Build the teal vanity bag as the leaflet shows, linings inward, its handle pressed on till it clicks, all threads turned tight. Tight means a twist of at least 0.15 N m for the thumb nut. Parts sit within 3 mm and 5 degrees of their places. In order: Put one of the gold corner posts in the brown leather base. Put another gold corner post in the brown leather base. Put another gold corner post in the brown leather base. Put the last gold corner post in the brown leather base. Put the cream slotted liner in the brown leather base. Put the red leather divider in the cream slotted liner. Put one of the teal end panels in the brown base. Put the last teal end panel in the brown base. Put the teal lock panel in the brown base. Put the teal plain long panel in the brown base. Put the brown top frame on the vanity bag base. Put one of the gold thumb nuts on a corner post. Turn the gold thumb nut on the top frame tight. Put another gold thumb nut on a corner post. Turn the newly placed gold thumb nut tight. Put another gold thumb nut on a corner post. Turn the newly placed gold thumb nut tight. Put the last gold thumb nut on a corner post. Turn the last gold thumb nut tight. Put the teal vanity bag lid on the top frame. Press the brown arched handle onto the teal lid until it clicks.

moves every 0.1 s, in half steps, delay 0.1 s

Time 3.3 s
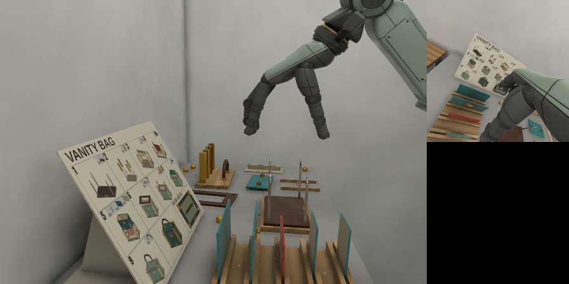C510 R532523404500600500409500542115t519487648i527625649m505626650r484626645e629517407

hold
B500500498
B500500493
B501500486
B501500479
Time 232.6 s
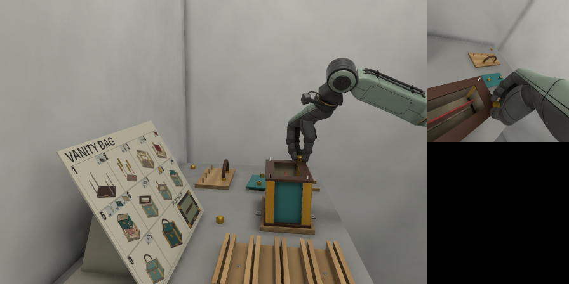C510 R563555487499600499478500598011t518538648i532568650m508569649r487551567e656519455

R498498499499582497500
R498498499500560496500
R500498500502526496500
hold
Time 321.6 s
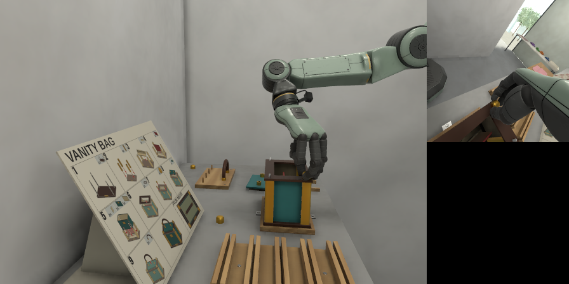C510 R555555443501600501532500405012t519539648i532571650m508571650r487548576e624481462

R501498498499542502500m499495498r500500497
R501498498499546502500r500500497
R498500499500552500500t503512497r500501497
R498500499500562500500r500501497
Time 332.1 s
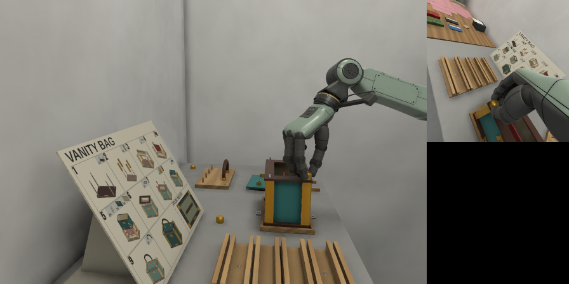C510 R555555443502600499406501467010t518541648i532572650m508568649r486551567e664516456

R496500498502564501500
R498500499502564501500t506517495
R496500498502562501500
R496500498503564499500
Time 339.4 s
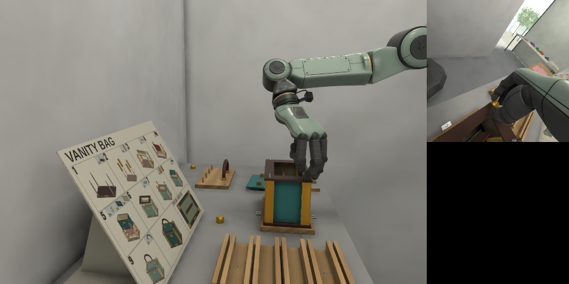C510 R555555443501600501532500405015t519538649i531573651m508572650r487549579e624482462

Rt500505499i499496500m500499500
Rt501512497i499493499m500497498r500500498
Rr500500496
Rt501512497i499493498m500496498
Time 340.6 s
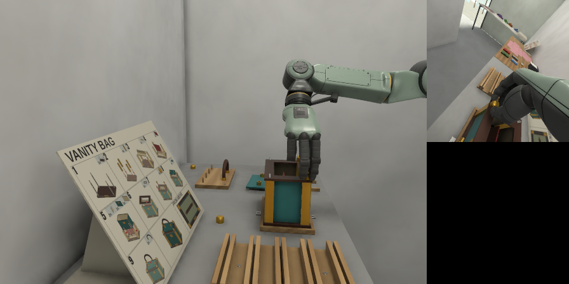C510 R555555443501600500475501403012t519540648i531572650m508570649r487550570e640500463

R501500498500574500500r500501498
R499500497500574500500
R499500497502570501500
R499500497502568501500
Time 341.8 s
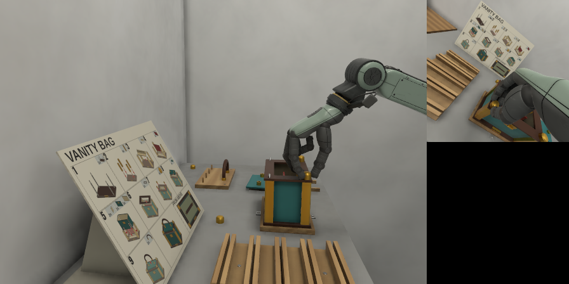C510 R556555443501600498403501524012t519540649i532571650m508570649r487551568e669518451

R496500498503568499500
R497500501501570498500
R496500500501572498500
R497500501503576499500
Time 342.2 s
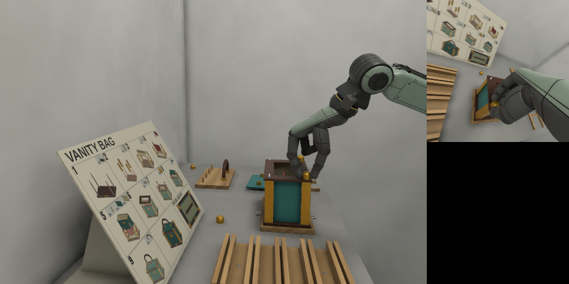C510 R556555443500600498429501570012t520539649i531571650m507569649r486552568e664516445

R497500501503578499500
R497500501502578496500
R497500501502576496500
R497500501501572498500
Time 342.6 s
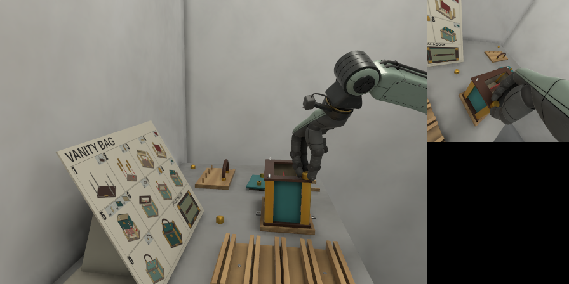C510 R555555443499600498480501598012t519539649i530571650m507569649r486552568e651507438

R496500503501568498500
R496498503501560498500
R498498504501550498500
R498500504499544497500
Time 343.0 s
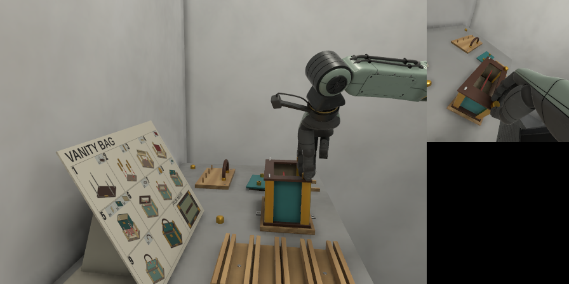C510 R555555443498600500528501596012t518540649i530571650m507570649r486552568e636494435

R496498503499544497500
R498498504499532497500
R499498502499514497500
hold
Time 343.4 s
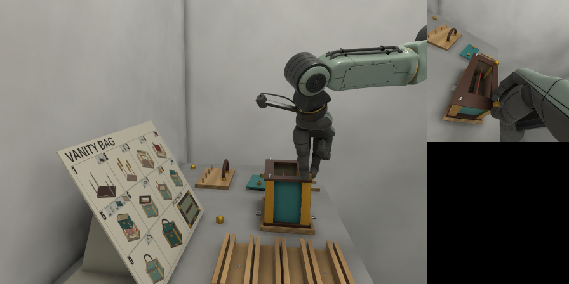C510 R555555443499600500553501585012t518540649i530570650m507571650r486552568e625481434

hold
R501498503500498500500t504512497i499494498m500496499
R499498502500496500500t501504499i500498499m500499499
R500498500501494498500t499500500i500501500m500501500
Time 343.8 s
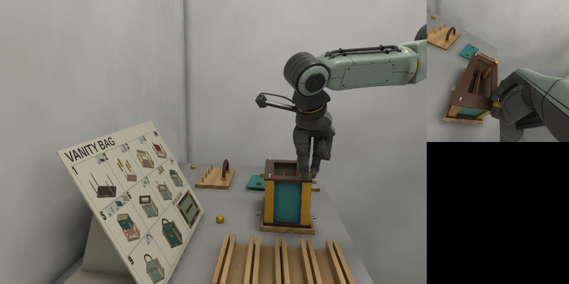C510 R555555443498600499552501585013t518539649i531570650m507572650r486552568e626482434

R500500500501492498500t500499500
R500500500500488500500i499501500m500501500
R500500500500484500500t501499500m500501500
R500500500500470500500t501497500i500503500m500503500
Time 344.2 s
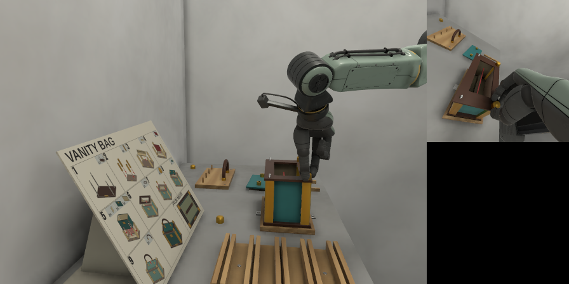C510 R555555443499600500544501590017t517537649i530572650m507574650r486552568e628485434

R500500500500454500500t501494500i500507500m500507500r500498504
R503502499500446500500t501496500m501507500r501497507
R501500498500444500500m501503500r501497508
R500500500502436501500t501500500r500499507
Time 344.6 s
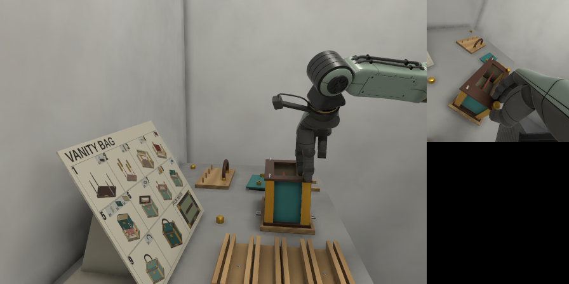C510 R555555443500600499512501599028t518533649i530579650m508580650r486549573e637495435

R500502500502428501500i501500500r500500505
R502502501500424500500
R502500501499422502500r500500502
R502502501499422502500
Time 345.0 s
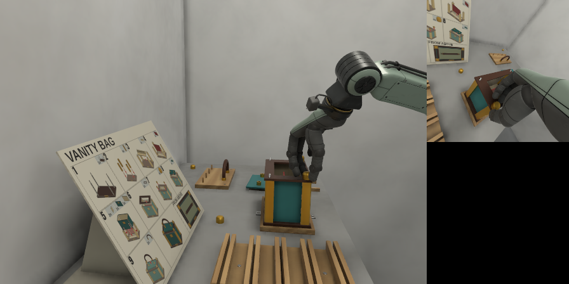C510 R555555443500600499451501587027t519533649i531579650m508580650r487549579e656511440

R500502500500424500500
R499502502500428500500
R500502500497430501500
R500502500497432501500
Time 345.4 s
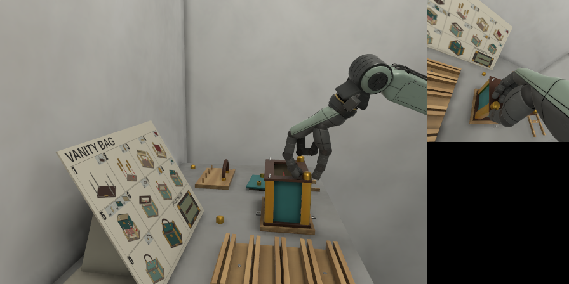C510 R555555443501600500415501553027t519533649i531579650m508579650r486548580e664516445

R500500500499436502500
R500500500497438501500
R499502502498436499500
R497502501498436499500
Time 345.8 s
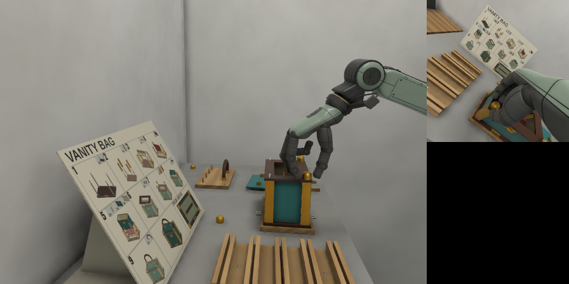C510 R555555443501600500400501499027t519533649i531579650m508579650r486548580e668518452

R498500499498436499500
R500500500498454499500
R499500502497480501500
hold
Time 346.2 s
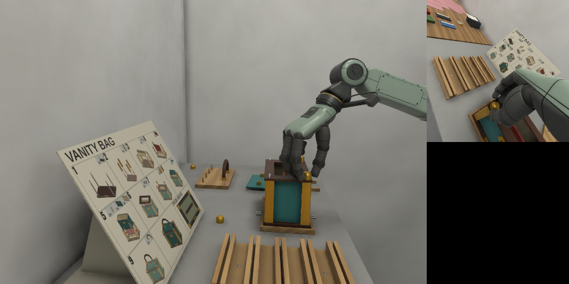C510 R555555443501600500406501466027t519533649i531579650m508579650r486548580e665517455

hold
Rt500503500i500498500m500498500
Rt500507500i500495500m500494500
Rt500510500i500492500m500491500
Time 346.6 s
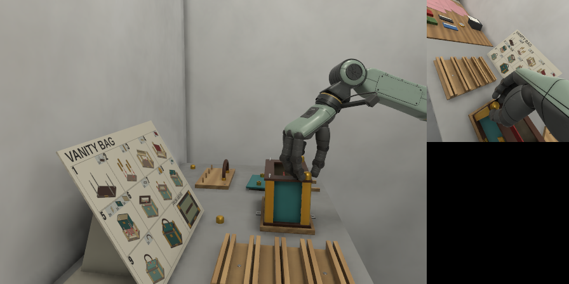C510 R555555443500600499406500466023t519535649i531577650m508577650r486548580e665517455

Rt500501500i500495500m500495500
Ri500495500m500495500
Rt500507498i499499499m500499499
Rt501518495i499495498m500494497r500500497
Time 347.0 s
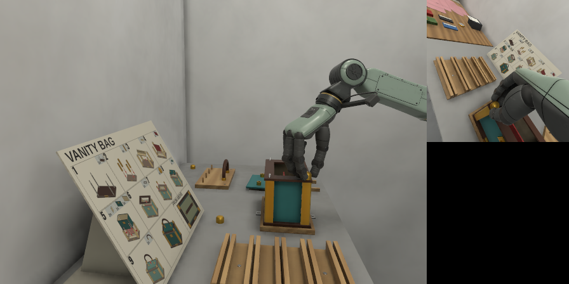C510 R555555443500600499406500466016t519536649i531571650m508571650r486548580e665517456

Rt503527491i498491496m499491495r500500496
R498500499500506500500t503530489i498489496m499489495
R498500499500530500500t503528490r500500497
R498498499500554500500r500500497
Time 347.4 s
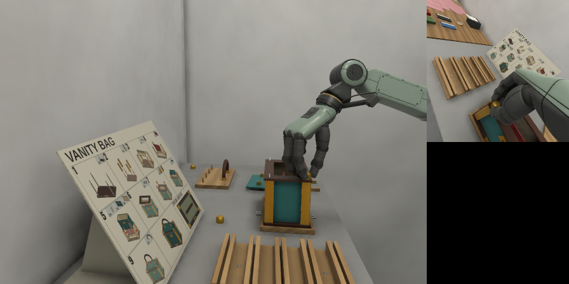C510 R555555443501600499403501475011t518540648i531570649m508570649r486548576e667518455

R496500498500564500500r500500497
R498500499500564500500r500501497
R498500499502564501500t508527491r500501497
R497498501502564501500
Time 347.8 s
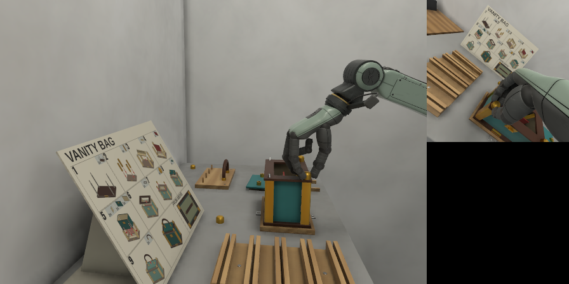C510 R555555443500600499403501523011t515540648i531569649m508571649r486549572e669518450

R497498501500546500500t510527491r500501497
R497498501500520500500
hold
Rt512526491r500501498
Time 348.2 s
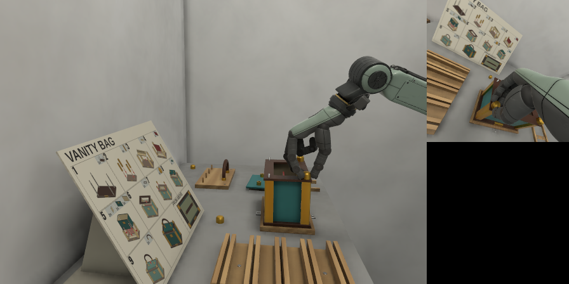C510 R555555443500600499409501542010t514540648i531568649m508571649r486550569e667518448

Rt511524492i498492497
Rt505511497i499496499m500495498r500501500
R499500502500498500500t499500500i500501500m500500501r500499501
R499500502500496500500t500499500m500501500
R499498502500494500500i500501500m500501500
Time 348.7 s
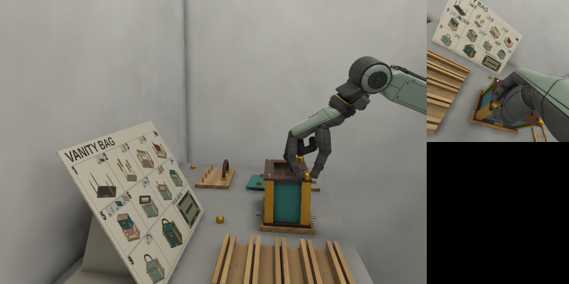C510 R555555443500600499408501540013t513538649i531569649m508571650r486551568e667518448

R499500502502492501500t501501500i500501500m500502500
R500500500502488501500t501500500i500502500m500502500
R500500500500472500500t501496499i500507500m500506500r500500502
R500500500500452500500t504495499i500508501r500499506
